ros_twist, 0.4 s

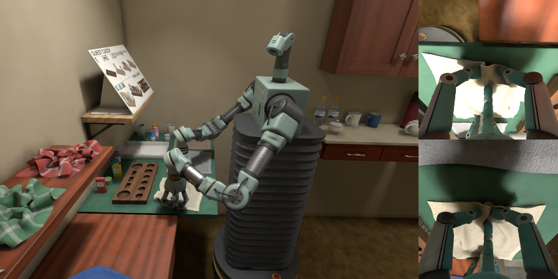R 462 70 815, 1 12 -99, -88 46 5, 23, tips 0 -22 144, 14 9 143, -18 10 144. L 470 242 816, 1 -12 -99, 85 52 -5, 33, tips 0 27 145, 19 -12 144, -22 -12 145. Base. Camera 350 1054 1511, -2 -90 -43, -100 0 4

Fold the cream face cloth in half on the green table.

right_twist: {linear: {x: 0.001, y: -0.002, z: -0.002}, angular: {x: 0.00, y: 0.00, z: 0.00}}
right_gripper: {position: 0.036}
right_thumb: {thumb_x: 0.000, thumb_y: -0.013, thumb_z: 0.005}
right_index: {index_x: 0.015, index_y: 0.010, index_z: 0.003}
right_middle: {middle_x: -0.012, middle_y: 0.006, middle_z: 0.003}
left_twist: {linear: {x: -0.001, y: 0.003, z: 0.001}, angular: {x: 0.00, y: 0.00, z: 0.00}}
left_gripper: {position: 0.021}
left_thumb: {thumb_x: 0.000, thumb_y: -0.014, thumb_z: -0.002}
left_index: {index_x: -0.016, index_y: 0.008, index_z: -0.005}
left_middle: {middle_x: 0.015, middle_y: 0.010, middle_z: -0.004}
cmd_vel: {linear: {x: 0.000, y: 0.000}, angular: {z: 0.000}}
